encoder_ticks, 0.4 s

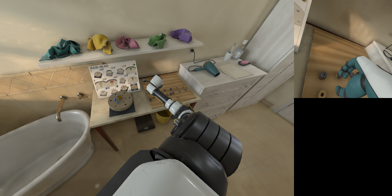R joints 10 41 77 7 -68 60, 438 -608 926, 2 -3 -100, 47 -88 4, 27, tips 15 26 125, 24 68 126, 6 68 125, -10 40 66, -21 39 60. Torso joints 458. Base. Head -47 48. Camera 44 -64 1558, 46 -49 -74, -73 -68 0
2160,2513,2926,2126,1276,2730,27,15,26,125,24,68,126,6,68,125,-10,40,66,-21,39,60,458,0,0,2048,1513,2594

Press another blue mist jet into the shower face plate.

2057,2641,2859,2270,1396,2760,27,15,26,125,24,68,126,6,68,125,-10,40,66,-21,39,60,458,0,0,2048,1514,2594
